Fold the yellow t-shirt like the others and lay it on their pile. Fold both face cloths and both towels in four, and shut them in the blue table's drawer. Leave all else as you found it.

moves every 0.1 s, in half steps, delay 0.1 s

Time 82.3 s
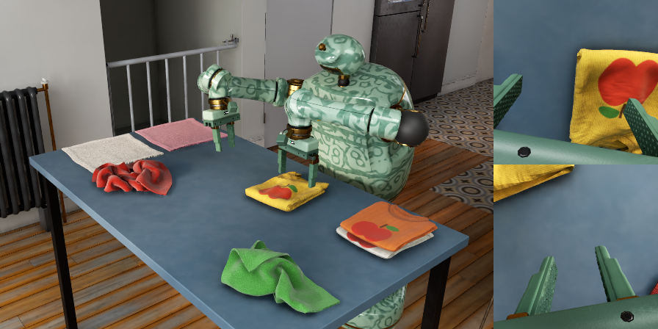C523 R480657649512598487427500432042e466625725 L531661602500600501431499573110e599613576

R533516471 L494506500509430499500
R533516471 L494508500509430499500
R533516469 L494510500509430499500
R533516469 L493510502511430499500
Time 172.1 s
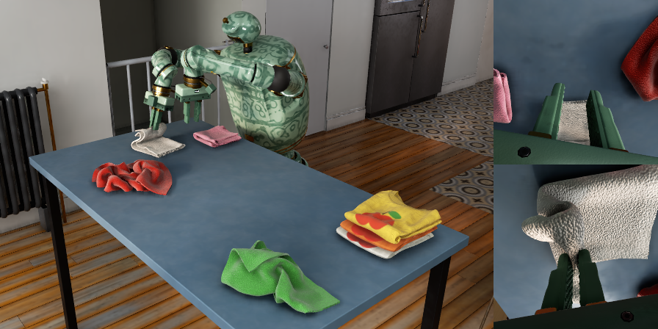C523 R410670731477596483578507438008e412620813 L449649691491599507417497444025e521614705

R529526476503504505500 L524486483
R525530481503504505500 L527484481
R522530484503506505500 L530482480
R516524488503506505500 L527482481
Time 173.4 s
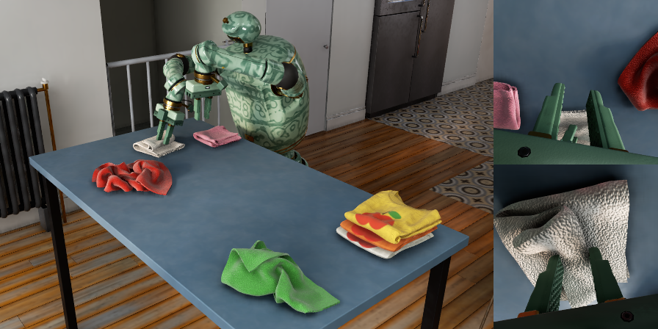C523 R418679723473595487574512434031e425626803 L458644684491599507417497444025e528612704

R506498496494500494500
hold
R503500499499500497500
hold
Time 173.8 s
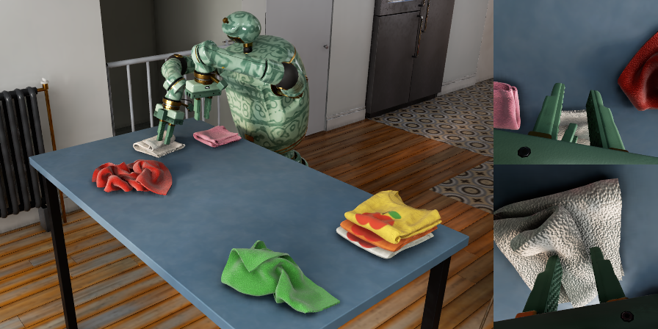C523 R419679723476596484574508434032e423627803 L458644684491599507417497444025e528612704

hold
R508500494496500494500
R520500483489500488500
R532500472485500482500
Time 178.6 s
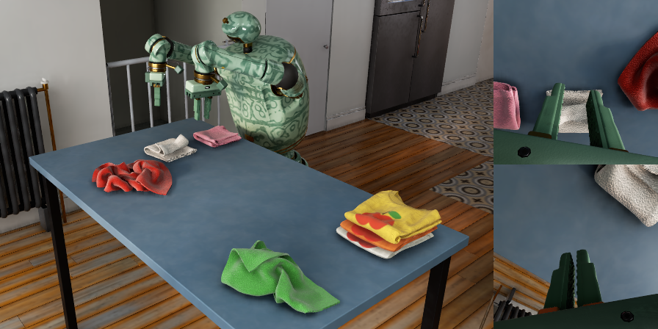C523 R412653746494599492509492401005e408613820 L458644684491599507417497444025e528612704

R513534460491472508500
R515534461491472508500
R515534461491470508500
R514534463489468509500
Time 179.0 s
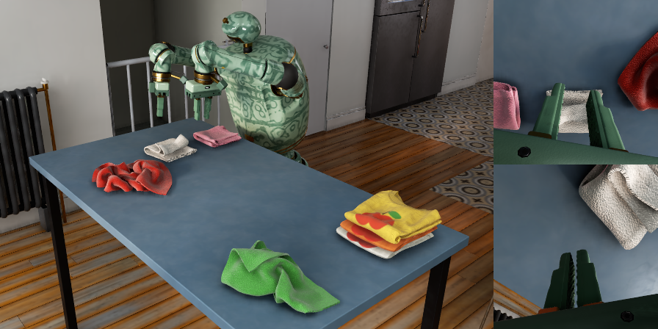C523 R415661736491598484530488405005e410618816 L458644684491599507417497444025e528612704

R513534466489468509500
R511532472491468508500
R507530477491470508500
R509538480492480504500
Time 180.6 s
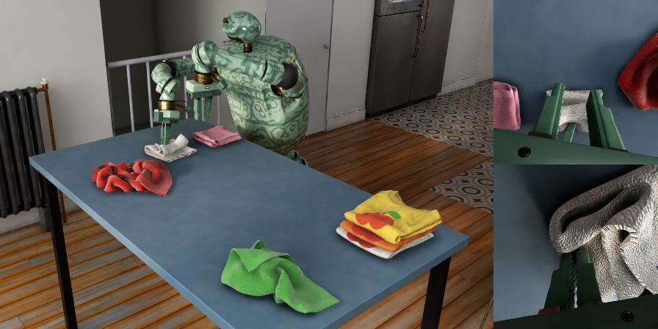C523 R421682722494595469563479426019e413634810 L458644684491599507417497444025e528612704

R505500497
hold
hold
hold
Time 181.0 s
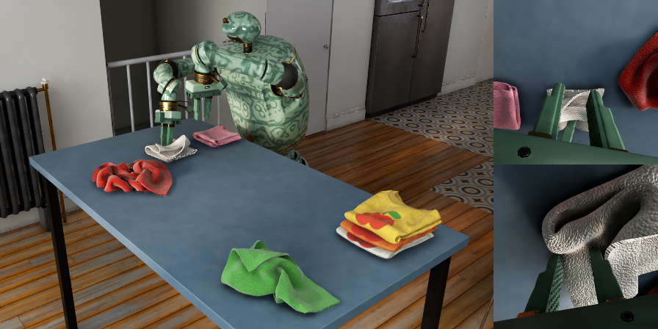C523 R422682721494595469563480425030e413633810 L458644684491599507417497444025e528612704

hold
hold
hold
hold
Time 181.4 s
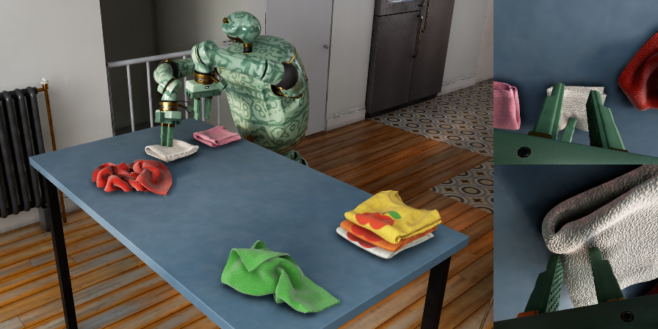C523 R422682721494595469563480425030e413633810 L458644684491599507417496444025e528612704

R509498490500502500525
R516496484
R513496487500500500500
hold
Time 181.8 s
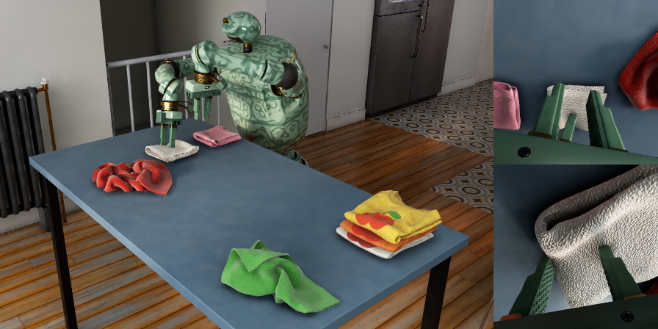C523 R424682719494595469563480425055e416633807 L458644684491599507417497444025e528612704

hold
R502498501
hold
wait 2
R509496492500500500525
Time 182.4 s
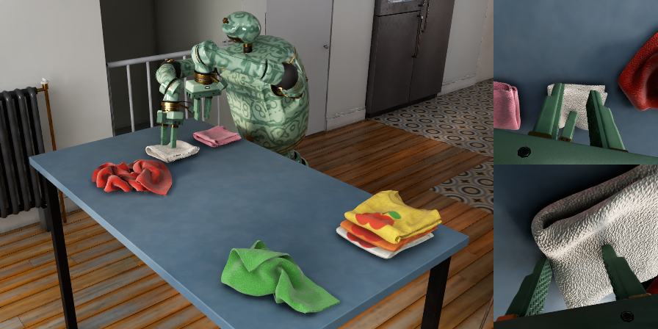C523 R424682719494595469563480425055e416633807 L458644684491599507417497444025e528612704

R514494483
R513494487
hold
hold
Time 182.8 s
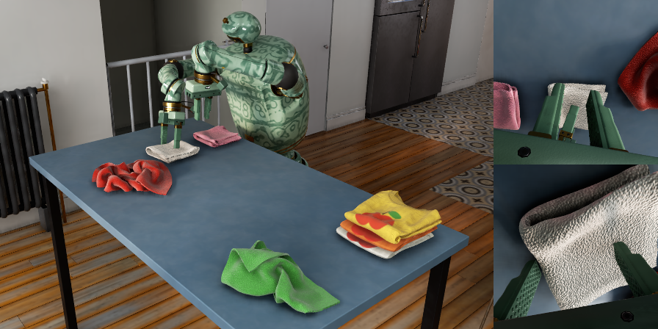C523 R426681716494595469563480425080e420633805 L458644684491599507417497444025e528612704

hold
hold
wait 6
R509496492500500500525
R516494484
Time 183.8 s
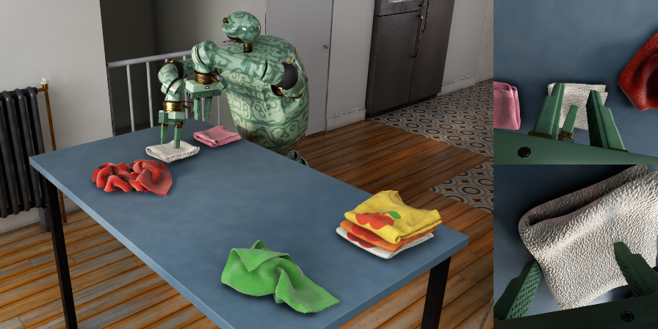C523 R426681716494595469563480425080e419633805 L458644684491599507417497444025e528612704

R513494487
hold
hold
hold
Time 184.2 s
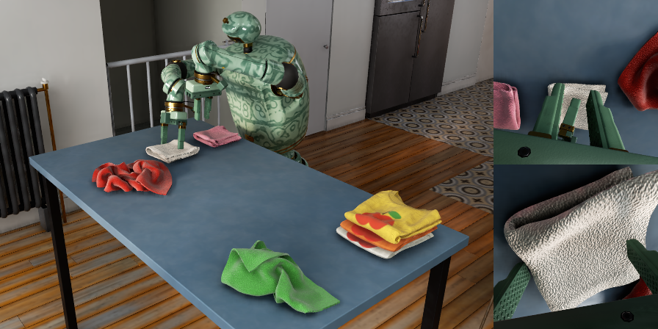C523 R428681714494595469563480425105e423632803 L458644684491599507417497444025e528612704

hold
hold
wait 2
R502480501500500500465
R502458501
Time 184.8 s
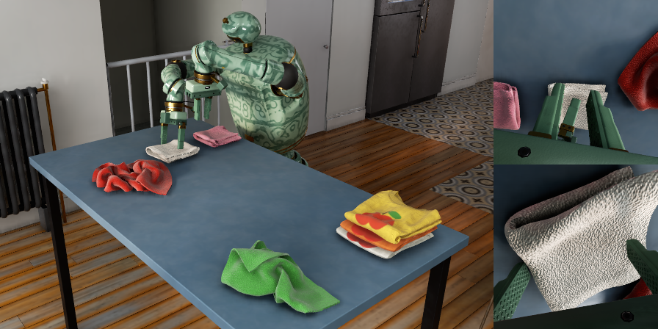C523 R428679714494595469563480425103e423632803 L458644684491599507417497444025e528612704

R501438503500504500500
R498428506503508499500
R488432519508518496500
R477442532510528495500
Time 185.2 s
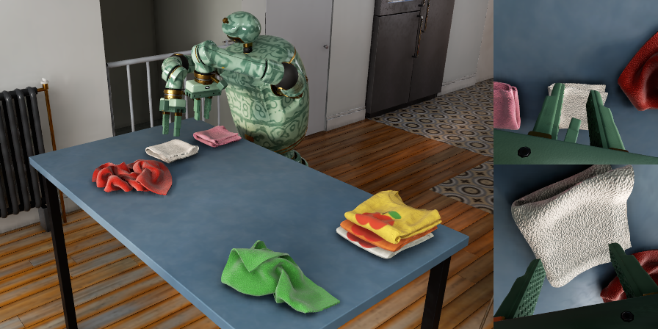C523 R427666716494596472557481420070e426623803 L458644684491599507417497444025e528612704

R464448547510532495500
R458448560510532495500
R454450565510530495500
R451452566510528495500
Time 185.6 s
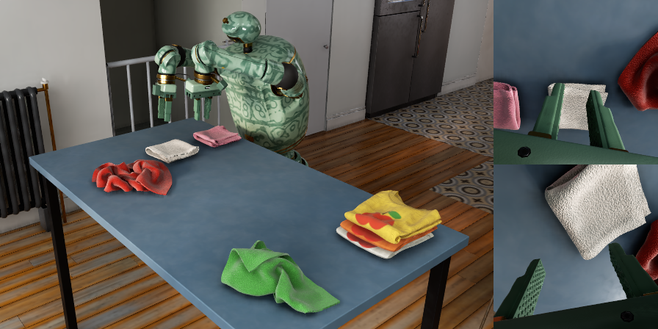C523 R418655727492598481537485408070e420615809 L458644684491599507417497444025e528612704

R451456566512528495500e469476536
R451458566511530493500
R456466557506532494500
R461472548502534494500
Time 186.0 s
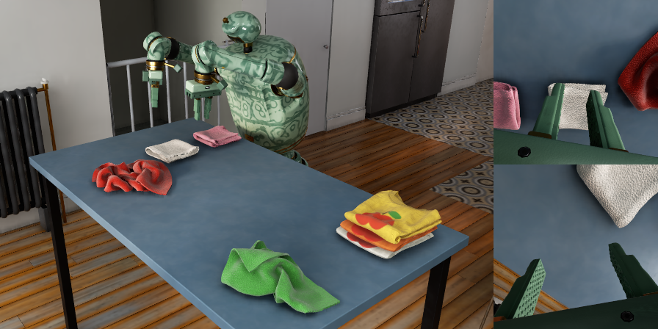C523 R408646740493599489515490402070e413610817 L458644684491599507417497444025e528612704

R466476541497534495500
R468476540496534494500
R466478541494536494500
R464480541494536494500
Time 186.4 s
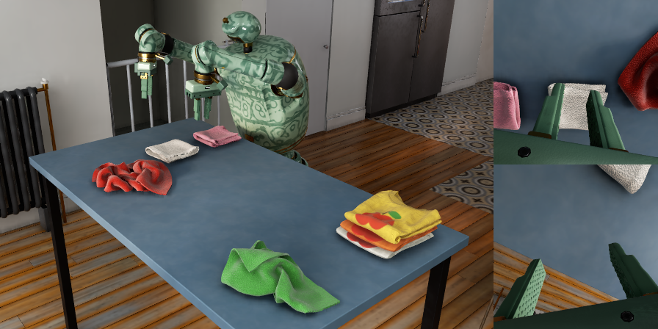C523 R400641749494599487488486402070e406608825 L458644684491599507417497444025e528612704

R464480541496534494500
R464480539496534492500
R462480540494536494500
R459482542494536494500
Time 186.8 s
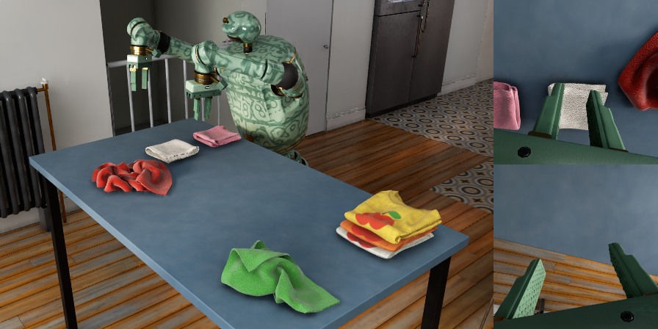C523 R393638756496599485465484408070e402608832 L458644684491599507417497444025e528612704

R461484542496536494500
R462486540496534494500
R469488532496528494500
R477492524497520497500
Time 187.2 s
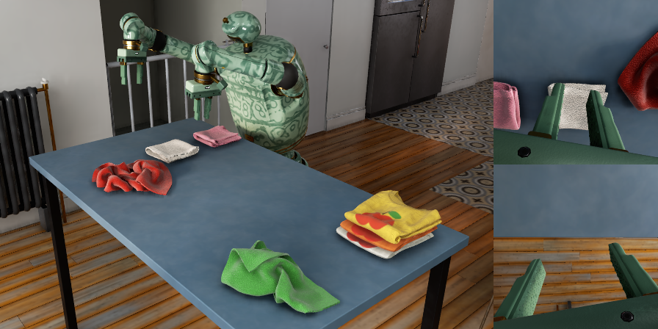C523 R384634766496598481440483422070e397608842 L458644684491599507417497444025e528612704

R489496513
R496498505500502500500
R499498502
hold
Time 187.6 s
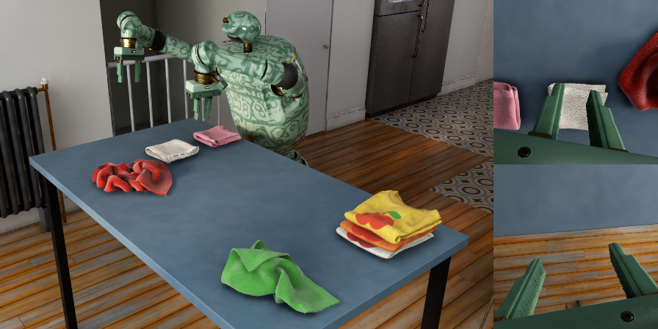C523 R382634767496598481437483425070e396608843 L458644684491599507417497444025e528612704

R502498501
B501503500
B502510500
B503518500
B505526500
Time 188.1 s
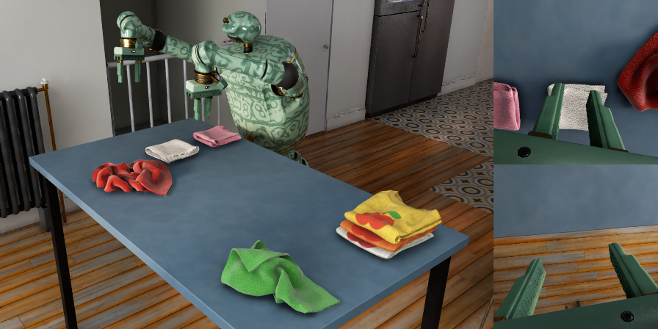C523 R383634765496598481437483424070e398608840 L459644682491599507417497444025e530612700

B506533500
B507539500
B508546500
B510551500
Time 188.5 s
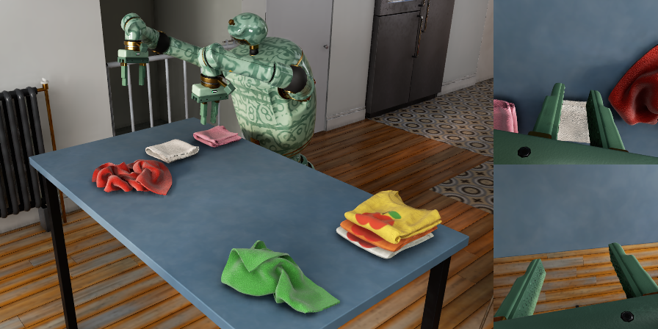C523 R391634752496598481437483424070e406608825 L467644669491599507417497444025e538612686

B511556500
B511561501
B512564500
B513567500
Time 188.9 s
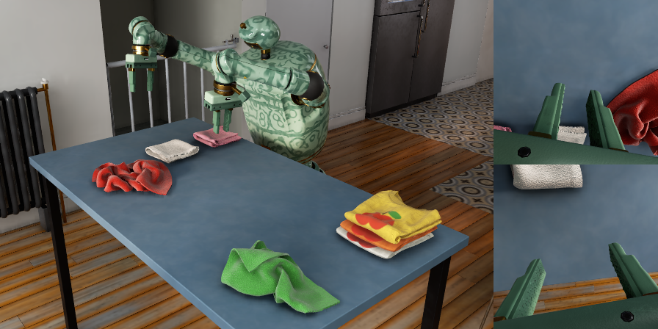C523 R403634729496598481437483424070e419608802 L479644646491599507417497444025e551612663

B513569500
B513571501
B513571501
B513571500
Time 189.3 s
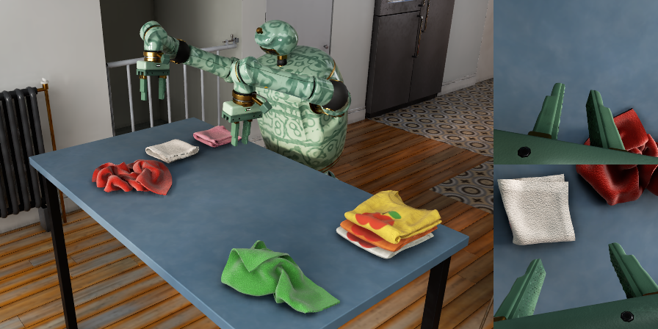C523 R416634706496598481437483424070e430608782 L492644623491599507417497444025e562612643

B513569500
B513568500
B512565500
B511561500
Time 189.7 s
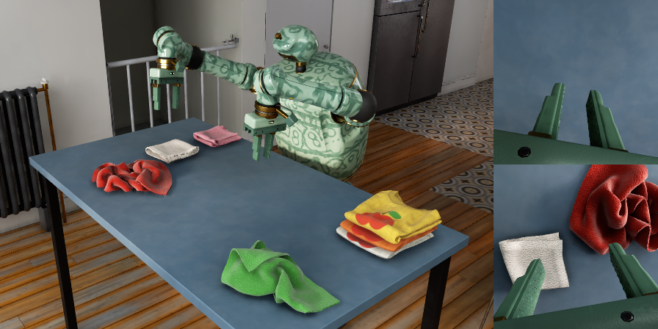C523 R431634679496598481437483424070e445608755 L508644596491599507417497444025e577612616

B511556501
B510552501
L499498502 B509546500
B507540500
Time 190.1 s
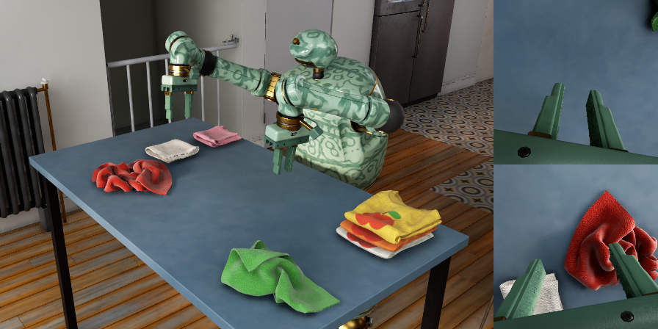C523 R445634654496598481437483424070e460608729 L521644572491599507418497443025e592612590

B506534500
B505527500
B504519500
B502511500
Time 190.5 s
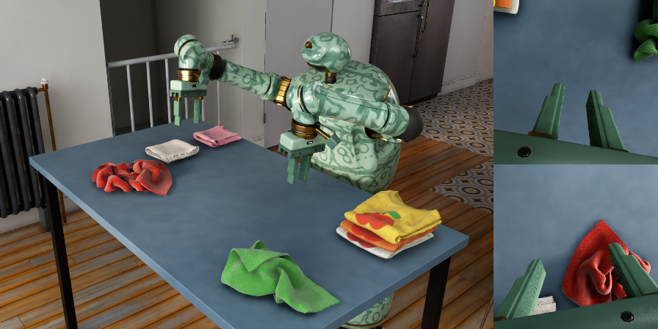C523 R452634642495598481437483424070e466608718 L528644559491599507418497443025e598612579

hold
hold
hold
hold
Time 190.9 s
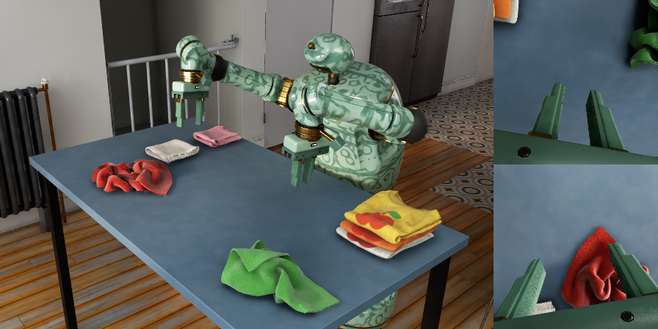C523 R452634641496598481437483424070e466608717 L529644558491599507418496444025e598612578

R500498500500498500475 L502498501500500500535
R496500501501492503500 L504496506
R492502499503486505500 L509494511
R487504496504476508500 L516490516
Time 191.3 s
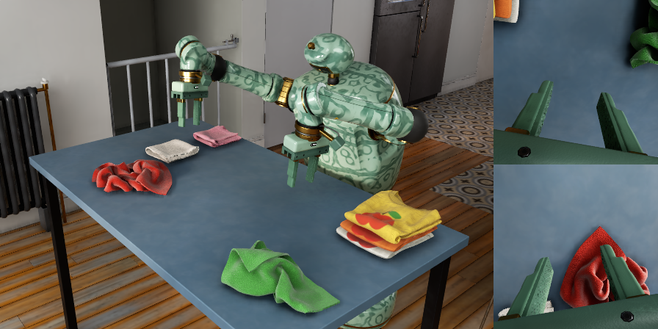C523 R452634641495598482440482422045e467608717 L529644559491599507418497444060e599611578

R483506494505470510500 L521488519
R482508496505466510500 L522488522
R482510496505466510500 L522488522
R480512496505466510500 L524488524
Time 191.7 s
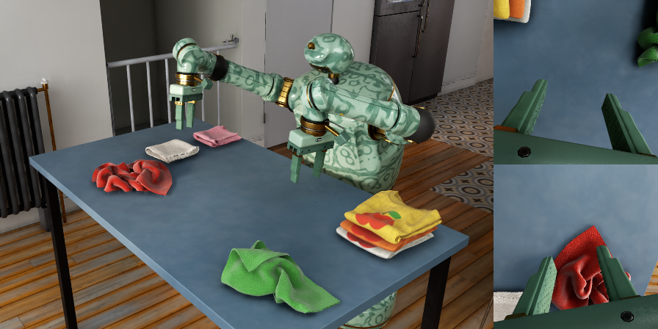C523 R448636640493598484461482410045e468607714 L533642563491599507418496444060e605611578

R481514494507466511500 L524490524
R483514494506466513500 L524492524
R483514494505466512500 L524492524500502500500
R485516495505466510500 L524490524
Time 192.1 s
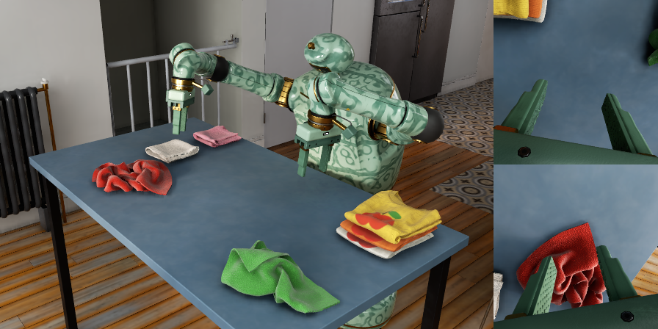C523 R444639638488598486487484402045e469608712 L538640568491599507417496444060e610611577

R485516495505466510500 L522492524
R487516494503466511500 L522494522501500498500
R487516494503466511500 L522494524
R487518494503466511500 L522494524503500499500
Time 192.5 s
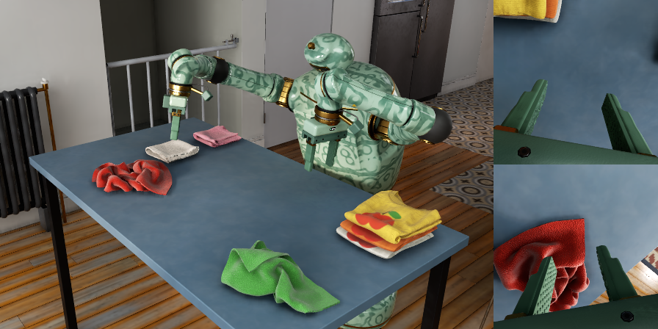C523 R440643637484598485513488402045e468609712 L543638573492599506417497444060e614611577

R489520494501466511500 L522494524503500499500
R489520494501466511500 L522494524
R489520494501466511500 L524494524501500498500
R490524493502466513500 L524494524
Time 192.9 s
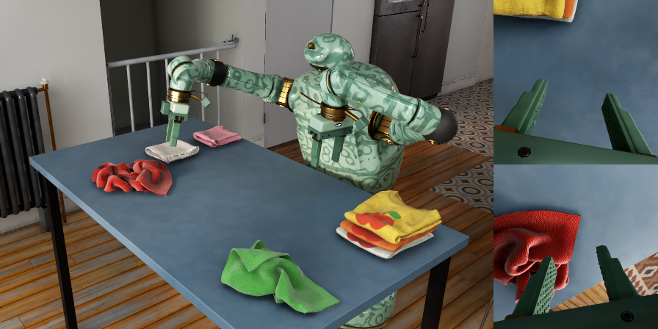C523 R438647635481597483536491407045e467611713 L547638577492599507417498444060e617612577

R490524493502466513500 L522494524501500498500
R489524494503466511500 L524496524
R491526495501466509500 L524496524503500499500
R495522496501472509500 L519496521
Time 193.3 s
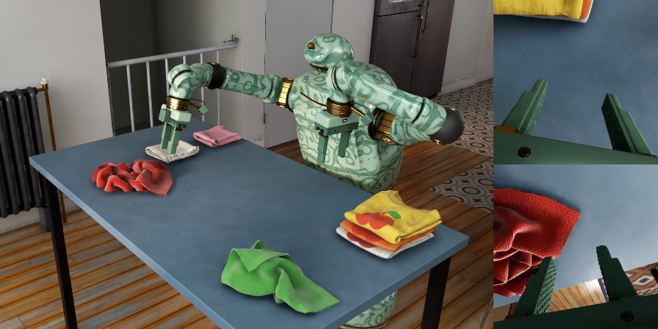C523 R435653634477595479561497421045e464616715 L552637583493599508417499444060e622612578

R497514497500480506500 L512498514501500498500
R498506499 L508498509
hold
R500498500500500500500
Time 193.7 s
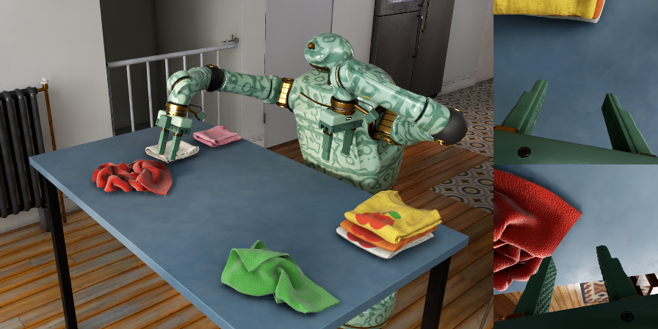C523 R434656633476594476571500429045e464617716 L554636585494599508417500444060e623612578

hold
hold
R497510501500500500495
R495522503
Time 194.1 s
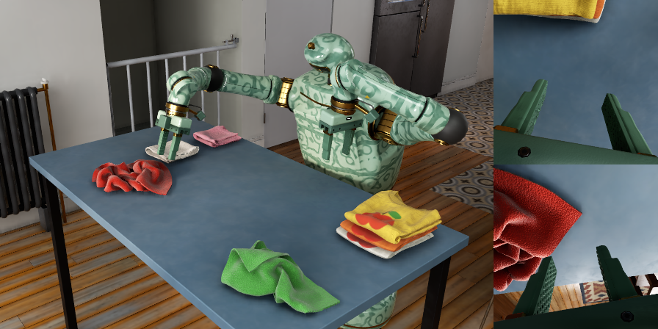C523 R434656633476594476571500429045e464617716 L554636585494599508417500444060e623612578

R491536503500502500500
R487546502499504502500
R485550501499504502500
R487552502500504500500
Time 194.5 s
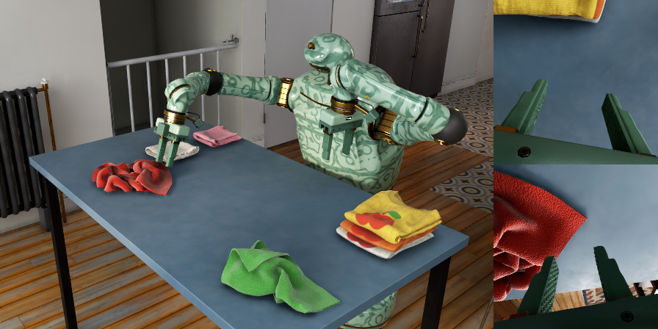C523 R432665633475594476569500428040e462623716 L554636585494599508417500444060e623612578

R487550502500504500500
R487552502500504500500
R489552501
R492550498
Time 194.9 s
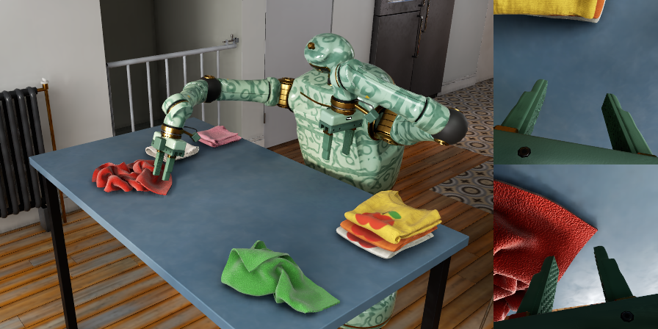C523 R429675633475594477568500426040e461627716 L554636585494599508417500444060e623612578

R494540498
R498528499
R500512500
hold
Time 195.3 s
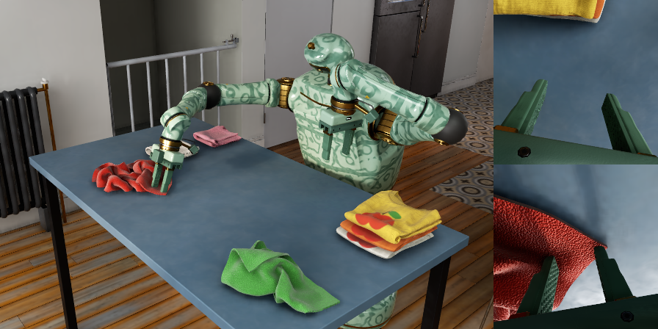C523 R427684633475594477567500426040e461632715 L554636585494599508417500444060e623612578

hold
hold
R499506504500500500490
R498506506
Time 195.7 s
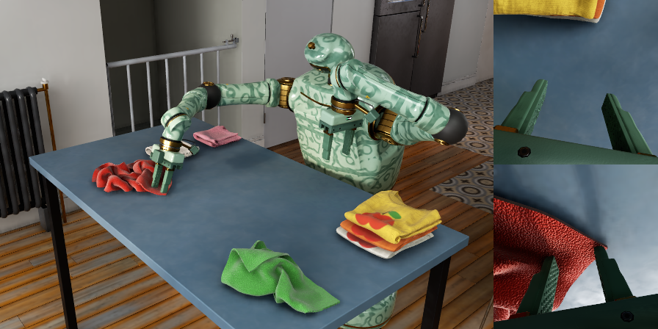C523 R427684633474594477567501426038e461632715 L555636585494599508417500444060e623612578

hold
R499506502501500498497
hold
hold
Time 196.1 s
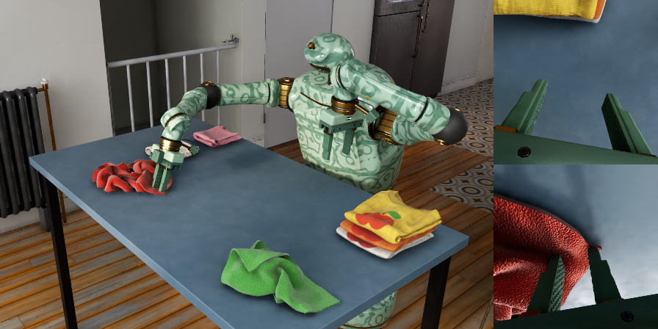C523 R427684633474594477567501426027e461632715 L555636585494599508417500444060e623612578

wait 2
R499506504501502498490
R498506506
R499508504
hold
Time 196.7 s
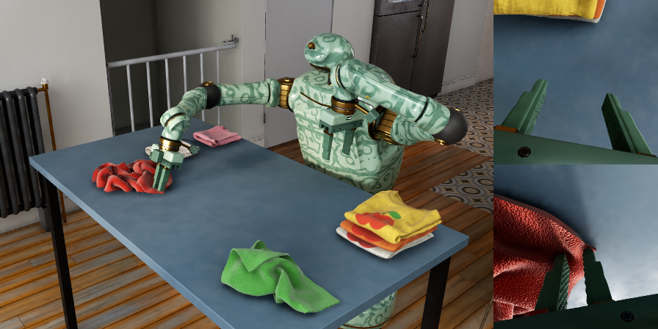C523 R427684633474594477567500426017e461632716 L555636585494599508417500444060e623612578

hold
R496508505501500498492
R495506509501500498492
R496508507500500500495
hold
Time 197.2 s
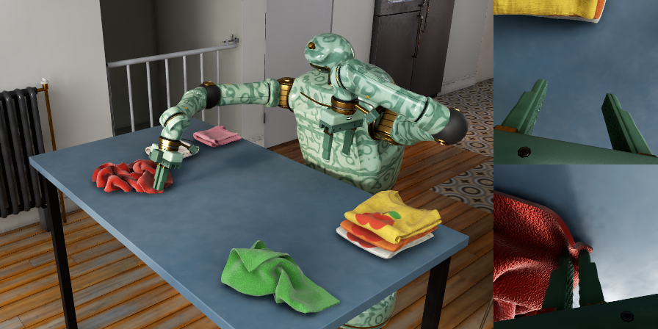C523 R426684634474594477567500426004e461632716 L555636585494599508417500444060e623612578

hold
hold
hold
R501492503
R503472503500500500500
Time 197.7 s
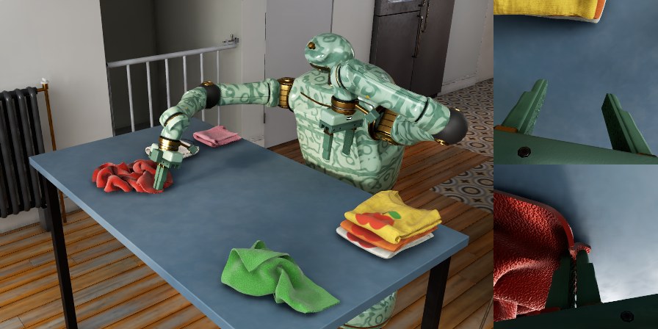C523 R426683634474594477567500426004e460632717 L554636585494599508417500444060e623612578

R510448503497500501500
R516428503
R518422502499500502500
R518424502499500504500
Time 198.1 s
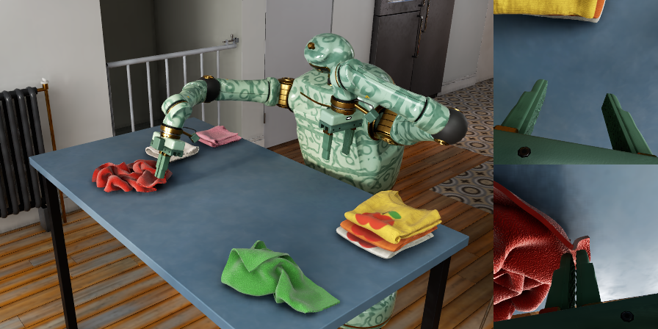C523 R429670635473593476567500426004e461625718 L554636585494599508417500444060e623612578

R518424502496500505500
R520424504494500504500
R520424504494500506500
R520424504493500508500
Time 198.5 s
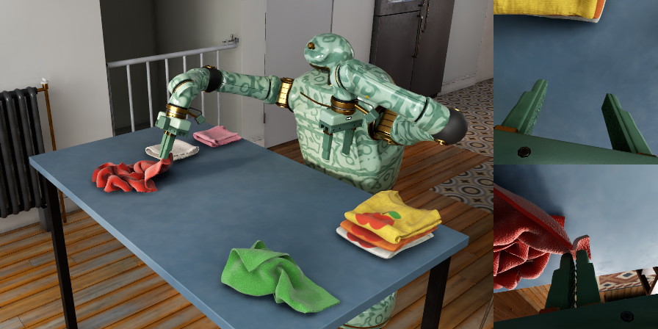C523 R433654635469591472567500426004e462617721 L554636585494599508417500444060e623612578

R522424503493500508500
R524426504493500508500
R524426504493500508500
R523426505493500508500
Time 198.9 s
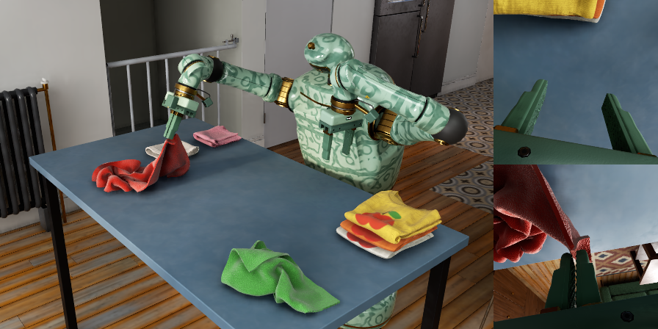C523 R437638636463587467567500426004e464609724 L554636585494599508417500444060e623612578

R526424504494500506500
R528424505494500506500
R528426505494500506500
R527428507493500508500
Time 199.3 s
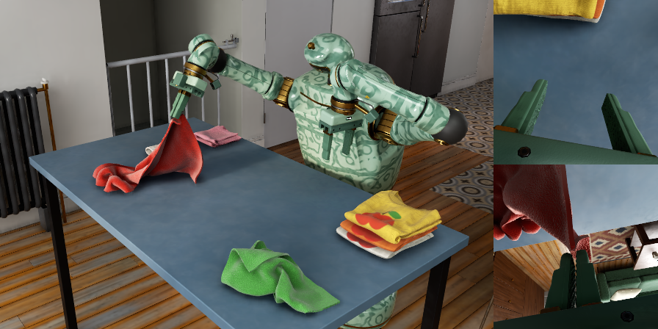C523 R442624637460584464567500426004e466603725 L554636585494599508417500444060e623612578

R528428505493500508500
R530426505493500508500
R532428506494500506500
R534428507494500506500
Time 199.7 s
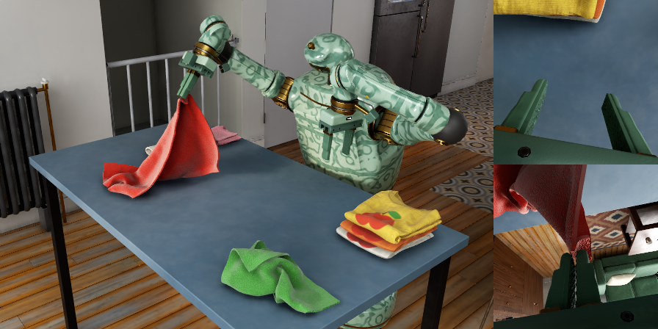C523 R449609638455580460567500426004e471595726 L554636585494599508417500444060e623612578

R534428505493500508500
R534428507493500508500
R535430507493500508500
R538430506494500506500
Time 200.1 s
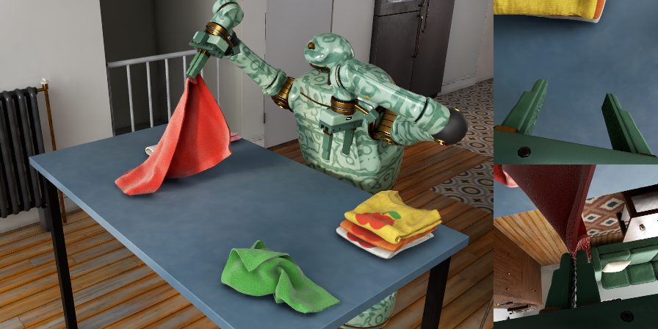C523 R457592639450574455567500426004e478586727 L554636585494599508417500444060e623612578

R538430506494500506500
R538430506494500506500
R537430508493500508500
R539432508493500508500
